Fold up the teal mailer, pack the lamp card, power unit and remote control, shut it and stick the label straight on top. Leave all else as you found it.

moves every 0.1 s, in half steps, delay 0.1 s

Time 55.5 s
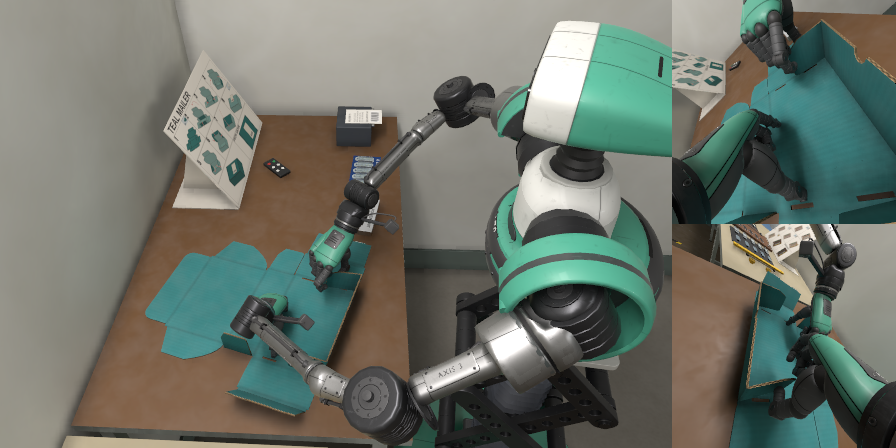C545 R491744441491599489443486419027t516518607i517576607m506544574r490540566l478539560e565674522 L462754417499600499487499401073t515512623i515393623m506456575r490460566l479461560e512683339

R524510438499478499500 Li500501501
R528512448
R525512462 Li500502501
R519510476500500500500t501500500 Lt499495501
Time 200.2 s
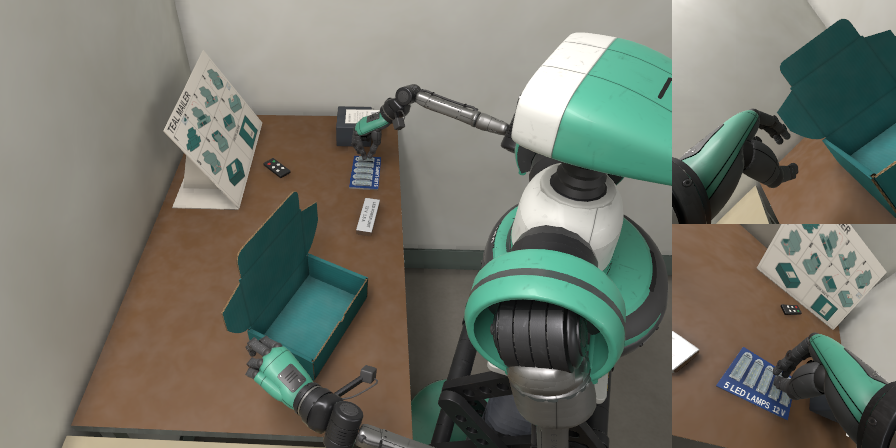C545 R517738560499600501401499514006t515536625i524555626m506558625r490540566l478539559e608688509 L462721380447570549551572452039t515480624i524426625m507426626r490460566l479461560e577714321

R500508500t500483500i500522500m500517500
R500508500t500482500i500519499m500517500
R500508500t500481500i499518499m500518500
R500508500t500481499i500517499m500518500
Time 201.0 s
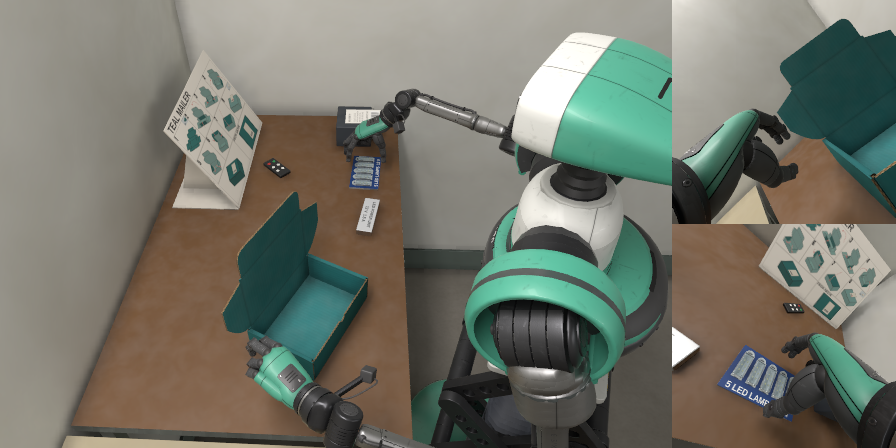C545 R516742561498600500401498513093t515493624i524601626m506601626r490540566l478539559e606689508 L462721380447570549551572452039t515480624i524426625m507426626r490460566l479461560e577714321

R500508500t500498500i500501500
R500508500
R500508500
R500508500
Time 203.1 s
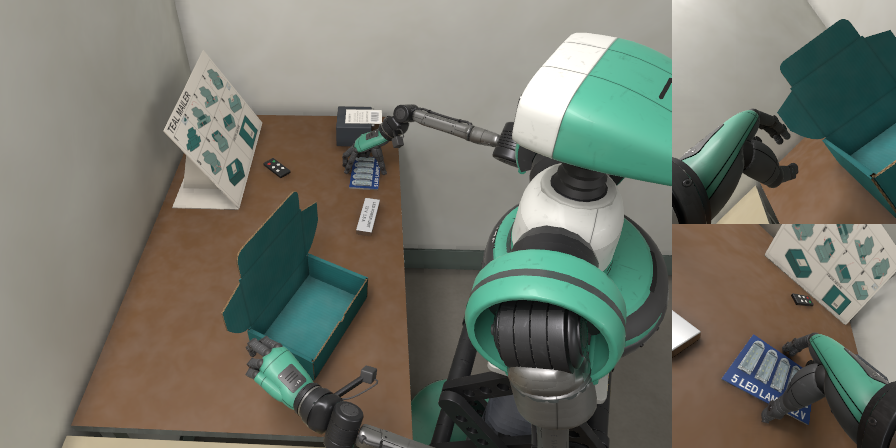C545 R516753560498600500401498512096t515491624i524602626m506602625r490540566l478539559e603692505 L462721380447570549551572452039t515480624i524426625m507426626r490460566l479461560e577714321

Rt500506500i500496500
Rt500506501
Rt501525502i499490501m500488500r500501498l500500498
Rt502542499i499480501m500479499r500500497l501500497
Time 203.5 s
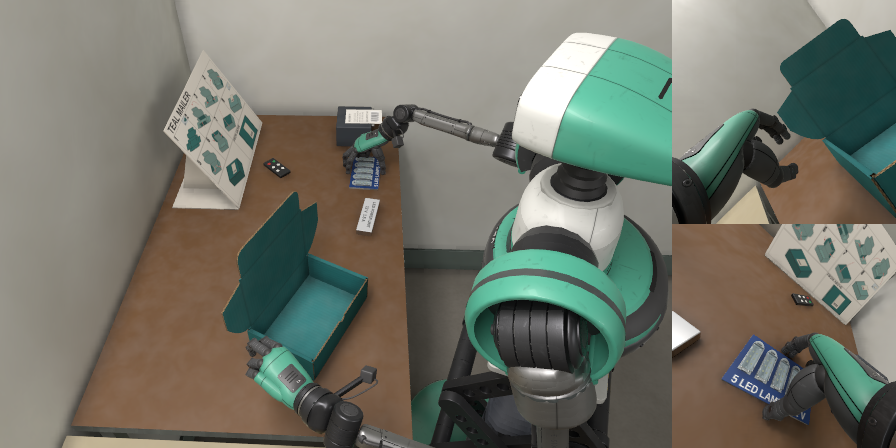C545 R516753560498600500401498512088t515495624i524597626m506598625r490540566l478539559e603692505 L462721380447570549551572452039t515480624i524426625m507426626r490460566l479461560e577714321

R500506500t502544497i499480501m500480498
Rt502535498i499484501m500485499r500500497l501501497
Rt501524500i499490501m499490500r500500497
R501516499t501510500i500497500m499496500l500500498
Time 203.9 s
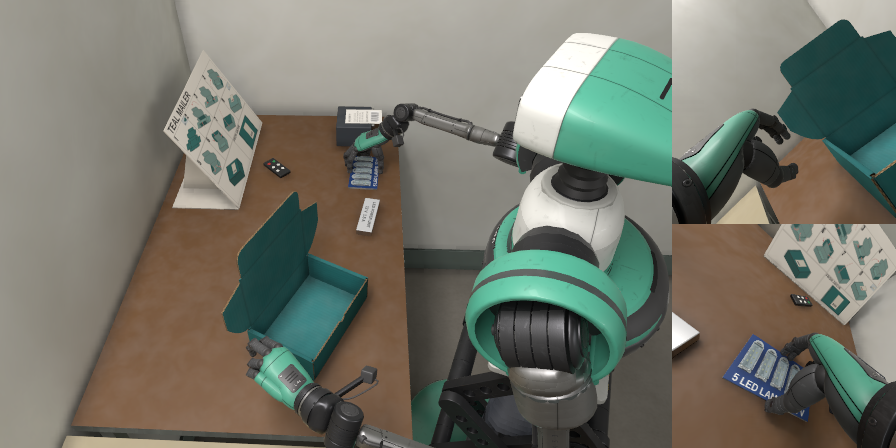C545 R516752561498600500401498512072t515504626i523591627m507592625r490540562l479540556e603692506 L462721380447570549551572452039t515480624i524426625m507426626r490460566l479461560e577714321

Rt501501500i500502500m500501500r500500497l500500498
Rt501499500i500502499l500500498
Rt501499500i500503499m500502500r500501498l500501498
Rt500498500l500501500
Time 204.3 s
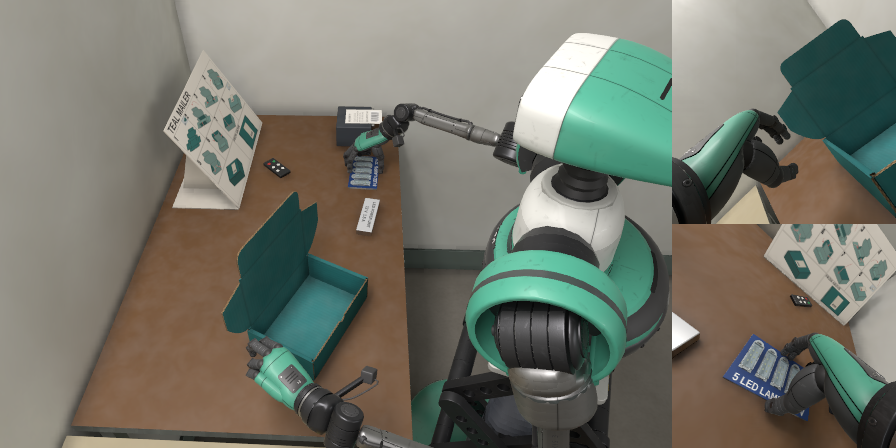C545 R516752561497600500401497512075t515501625i523592626m507592625r490540559l479540553e603692505 L462721380447570549551572452039t515480624i524426625m507426626r490460566l479461560e577714321

Ri500503500m499503501r500501501l500500501
R500512497i500501500m500501501r500500501
R500506497t500501500i500499500m500500501l500499500
R501502499t500501500i500501500m500501500r500499499l500500499
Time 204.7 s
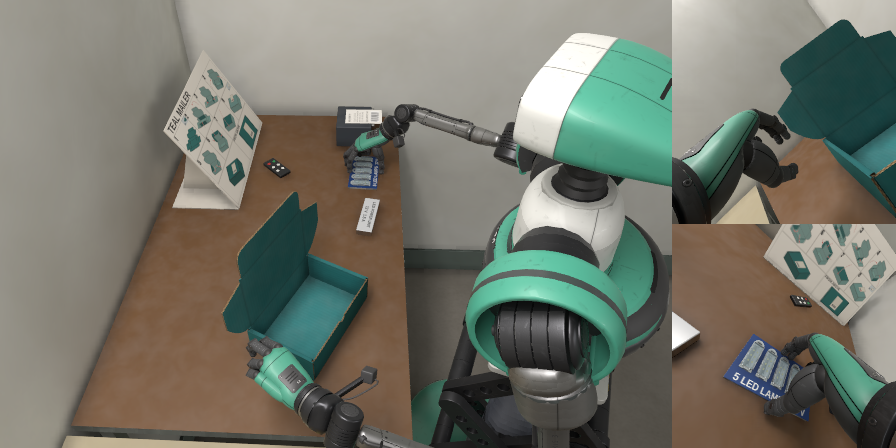C545 R516752561497600500401497512077t515500625i523592626m506592625r490541560l478540554e603692505 L462721380447570549551572452039t515480624i524426625m507426626r490460566l479461560e577714321

R500498500t500499500i500502500m500502500
R501494499t500497500i500503500m500503500
R501488499t500496500i500504500m500504500
R500486500t500492499i500510499m500511500r500500502l500500502
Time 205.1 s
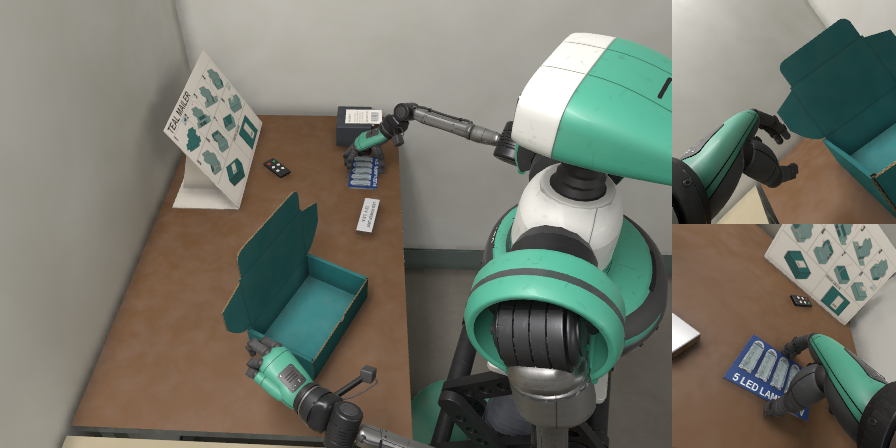C545 R516751560498600500401498512082t515497625i523595626m506595625r490540559l478540553e604692506 L461721380447570549551572452039t515480624i524426625m507426626r490460566l479461560e577714321

R500486500t500492498i500510498m500512500r500500504l501499504
R500490500t500493498i500507499m500509500r500499504l501499503
R500494500i500503499r500500502
Rr500500502l500500502
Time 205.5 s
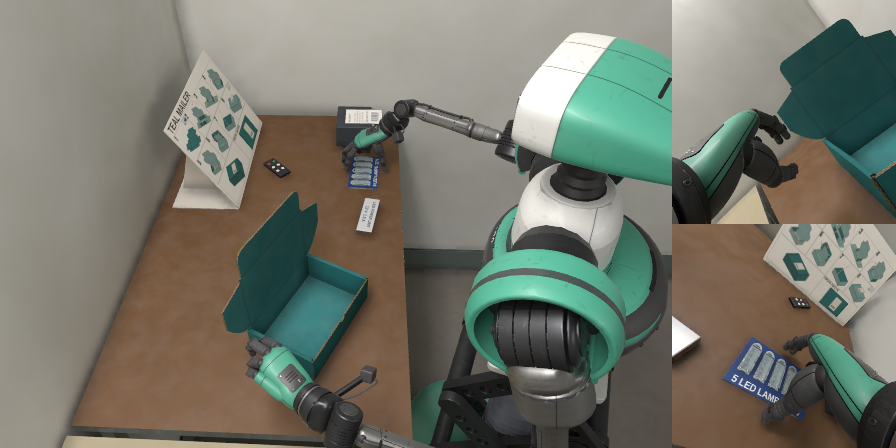C545 R516749560498600500401498512096t515489623i523606624m506606625r490539563l479539556e604691506 L462721380447570549551572452039t515480624i524426625m507426626r490460566l479461560e577714321

Rt500499500r500500502
Rt500499500r500500502
Rr500500502l500500502
hold
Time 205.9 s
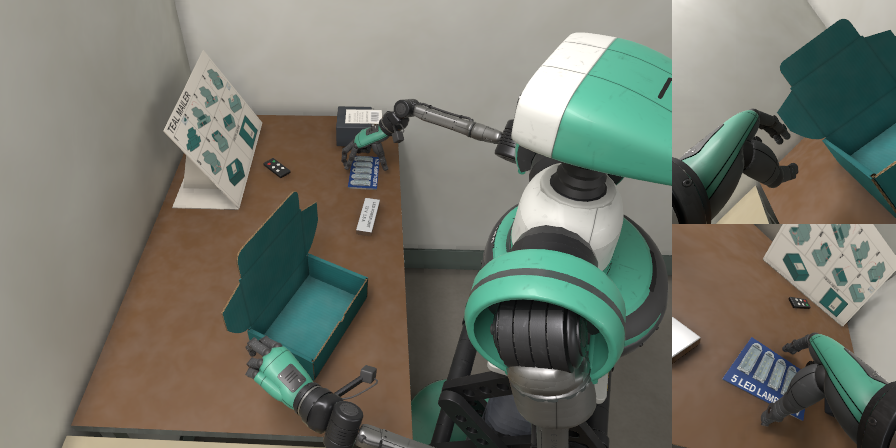C545 R516749560498600500401498512096t515488623i523601626m506607625r490540565l478539559e604691506 L462721380447570549551572452039t515480624i524426625m507426626r490460566l479461560e577714321

Rt501503501i498503499m498504500
hold
hold
Rt501502500i500503499m499502499
Rm499501500
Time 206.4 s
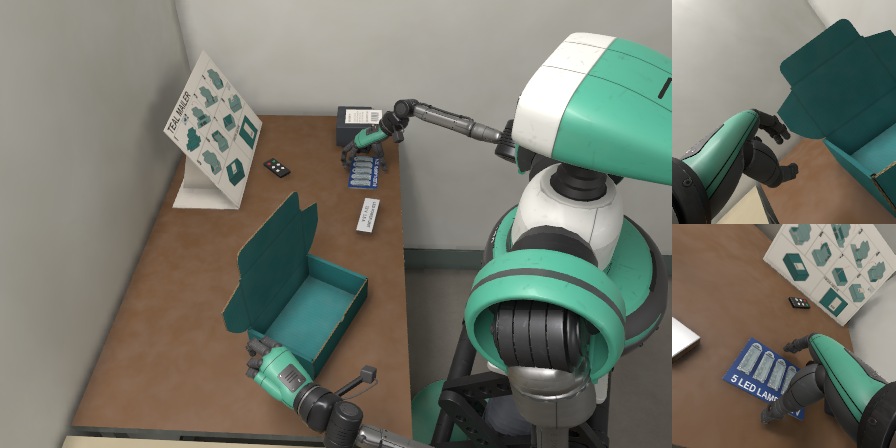C545 R516749560498600500401498512096t516491624i521603625m504611625r490540566l478539559e604691506 L462721380447570549551572452039t515480624i524426625m507426626r490460566l479461560e577714321

Rt501503500i500503499
Rt500503501i500503499
Ri500503499
Ri500503499
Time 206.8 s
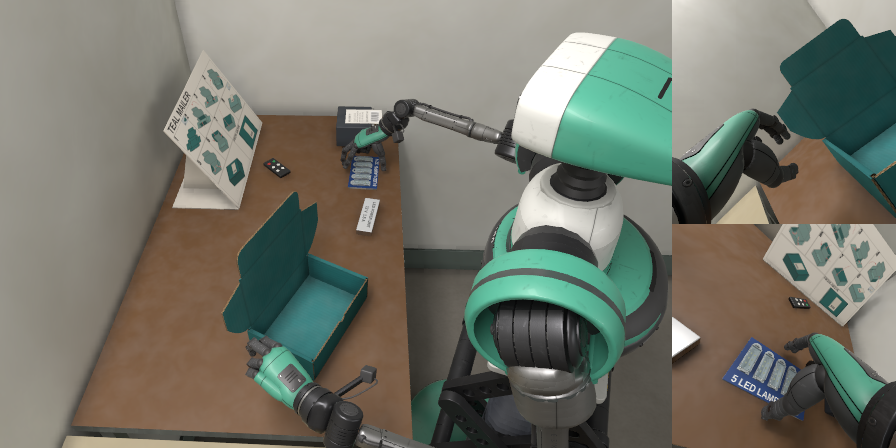C545 R516749560498600500401498512096t516494625i521607624m504611625r490540566l478539559e604691506 L462721380447570549551572452039t515480624i524426625m507426626r490460566l479461560e577714321

Ri500503499
hold
hold
R504504502
R507508502
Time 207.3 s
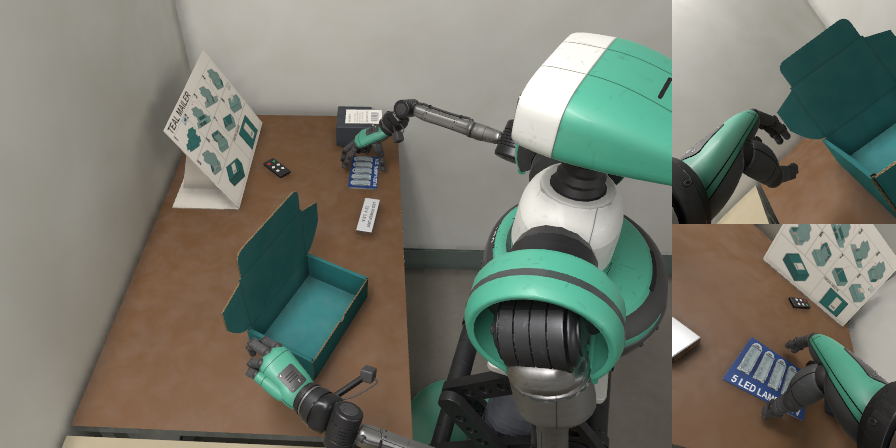C545 R516749561498600500401498512096t516495625i521610623m504611625r490540566l478539559e604691506 L462721380447570549551572452039t515480624i524426625m507426626r490460566l479461560e577714321

R507510502499498499500
R507510502
R506512500
R503512500
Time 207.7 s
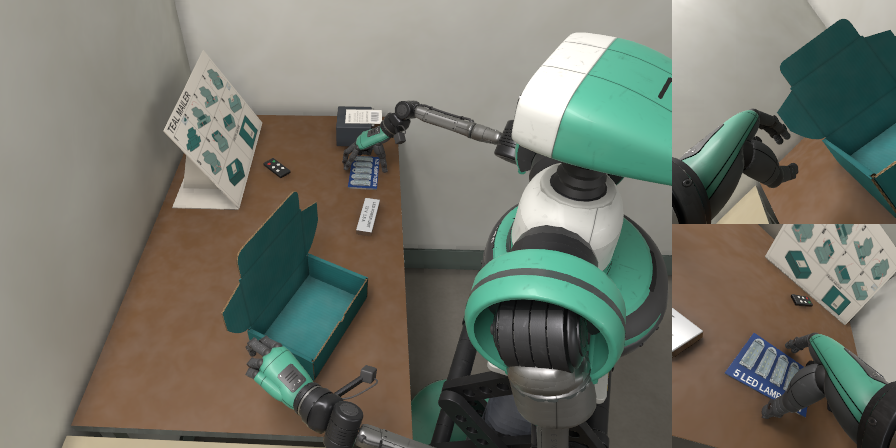C545 R518751561499600499401499511096t516495625i521610623m504611625r490540566l478539559e604691506 L462721380447570549551572452039t515480624i524426625m507426626r490460566l479461560e577714321

R500510500
R500508500
R500506500
Rt500498499
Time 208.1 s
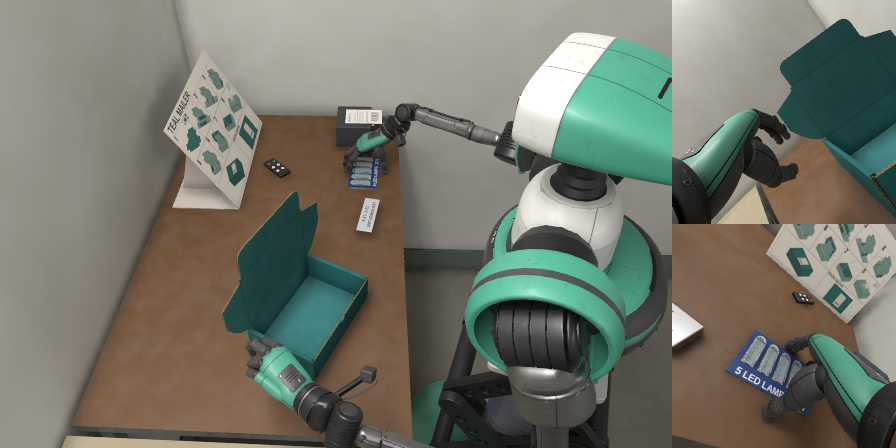C545 R518753561499600499401499511096t516494625i521610623m504611625r490540566l478539559e603692506 L462721380447570549551572452039t515480624i524426625m507426626r490460566l479461560e577714321

hold
Rm501500499
R501504499503500500500m501501499
R500504497510500499500t501500500
R502502496517500498500
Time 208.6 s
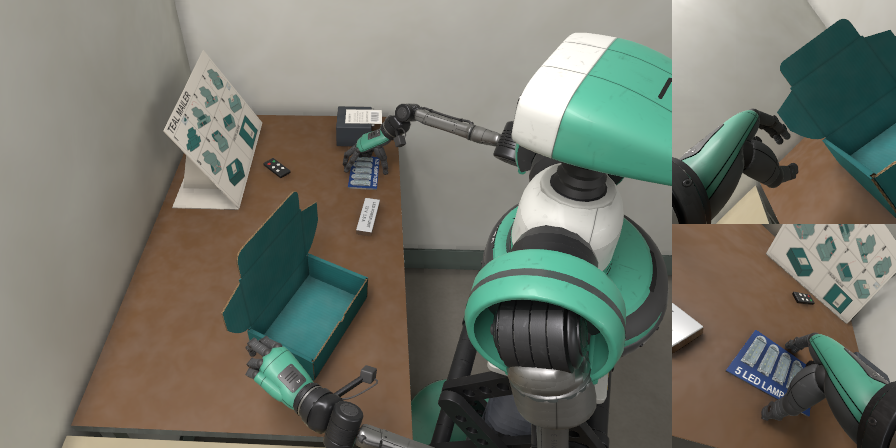C545 R518753561499600501401499511096t516493624i521610623m505612624r490540566l478539559e604692505 L462721380447570549551572452039t515480624i524426625m507426626r490460566l479461560e577714321

R503502497513500499500t501501501
R501502499506500500500t501503501m499500501
hold
R500504500t501500500
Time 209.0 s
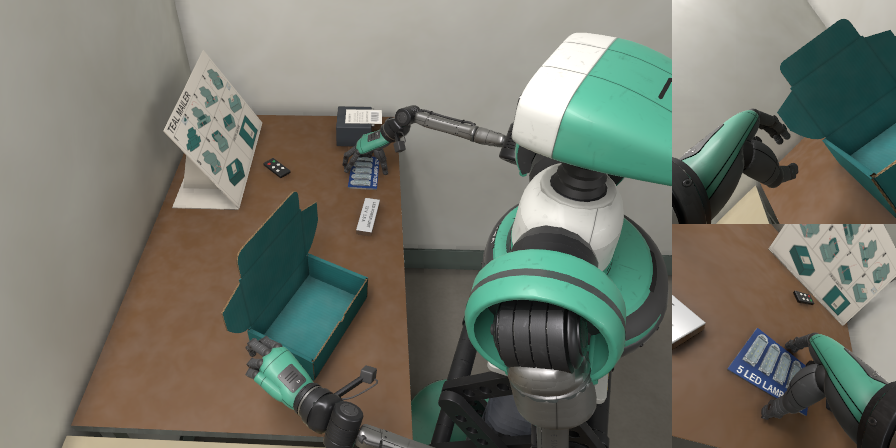C545 R518753561500600508401499511096t516494625i521610623m504612625r490540566l478539559e606692505 L462721380447570549551572452039t515480624i524426625m507426626r490460566l479461560e577714321

Rt501502500m500499500
Rt501508501
Rt502512502
hold
hold
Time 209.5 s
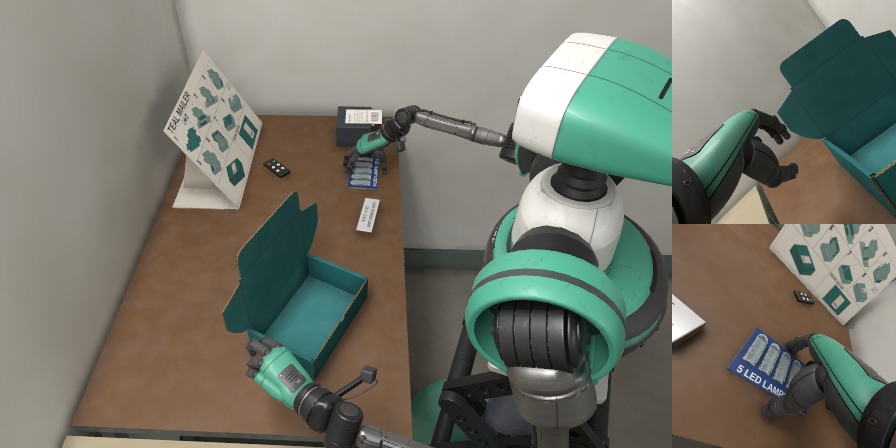C545 R518753561501600508401500511096t517497625i521610623m504611625r490540566l478539559e606692505 L462721380447570549551572452039t515480624i524426625m507426626r490460566l479461560e577714321

Rt501509501
hold
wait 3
R497504500500500497500
R497502500500500494500
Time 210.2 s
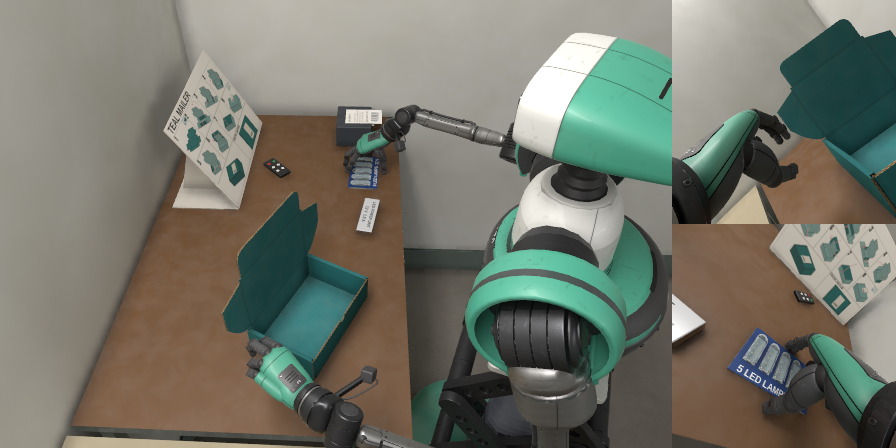C545 R518753561502600508401501511095t517500625i521610623m504611625r490540566l478539559e606692506 L462721380447570549551572452039t515480624i524426625m507426626r490460566l479461560e577714321

hold
R500502500t501504501m500501500
Rm500502500
Rt501504500m501503500
Rt499493498m500501500
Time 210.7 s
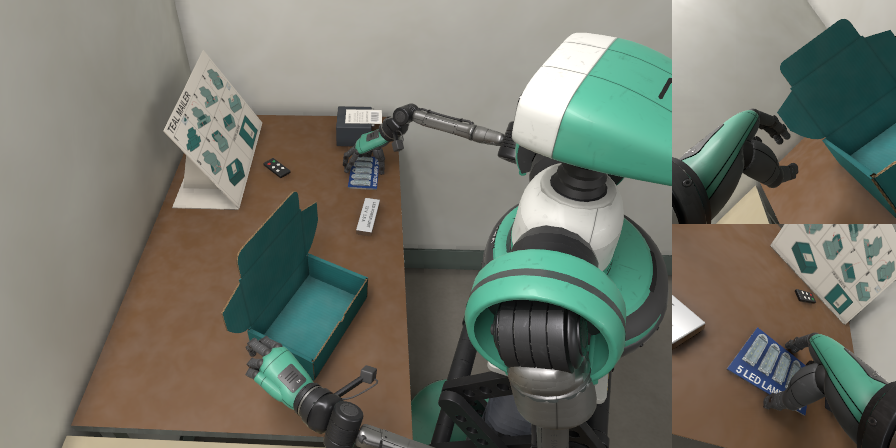C545 R518753561503600508401503511090t518506627i521610623m504612625r490540566l478539559e605691506 L462721380447570549551572452039t515480624i524426625m507426626r490460566l479461560e577714321

Rt500502499m500499500
Rt502516500m500498500
Rt502516500m500498500
Rt502516499m500498500
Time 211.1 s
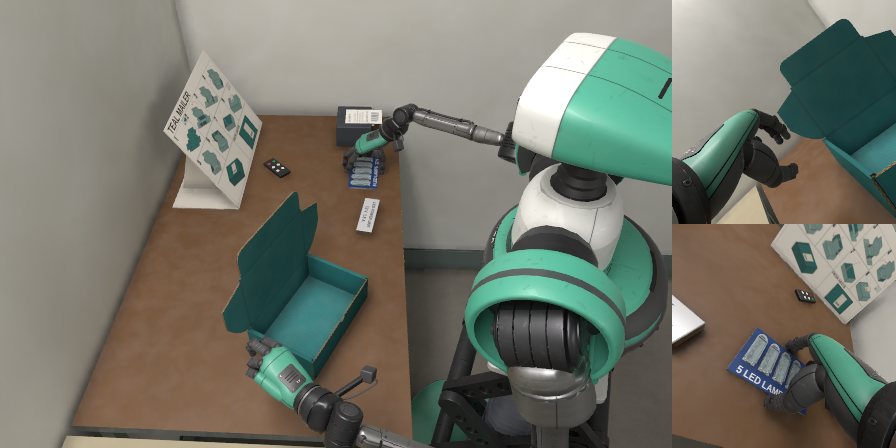C545 R518752561504600508401503511084t519512626i521610623m504611625r490540566l478539559e606691506 L462721380447570549551572452039t515480624i524426625m507426626r490460566l479461560e577714321

Rt502516499
Rt502516498m500500501
Rt502516498m500500501
Rt502516497m500498501
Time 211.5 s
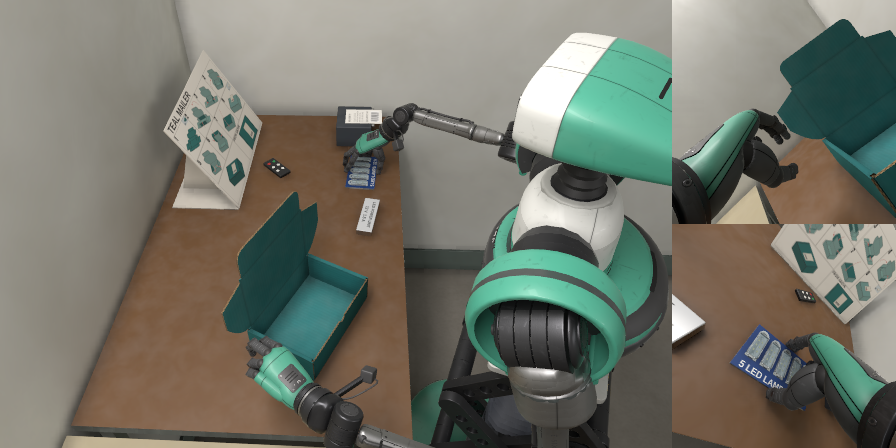C545 R518752561504600508401503511079t520519626i521613621m504614624r490540566l478539559e605691506 L462721380447570549551572452039t515480624i524426625m507426626r490460566l479461560e577714321

Rt502516497i501497501m500495501
Rt501515497i501495502m500494501
Rt500513498m500493502
Rt499512499i501496502
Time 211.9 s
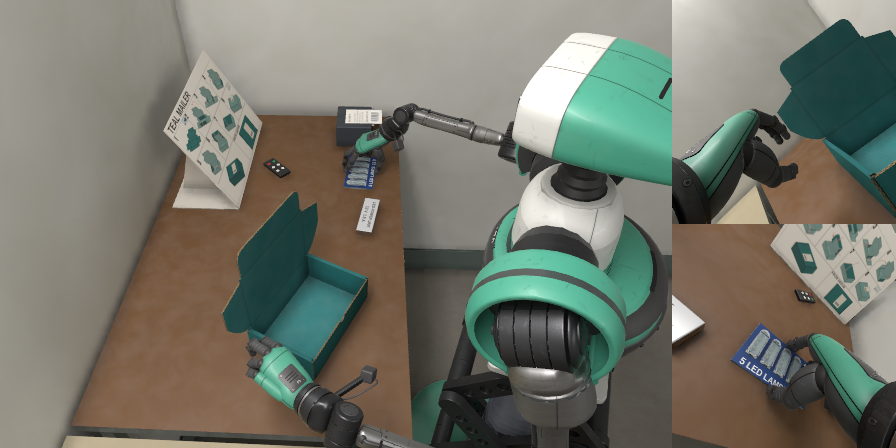C545 R518752561503600508401502511077t521520625i522611622m504614625r490540566l478539559e606691506 L462721380447570549551572452039t515480624i524426625m507426626r490460566l479461560e577714321

Rt499510499i501498501m500493502
R500500500
R500496500
R500492500
R500490500t499506499i499500500m500499500
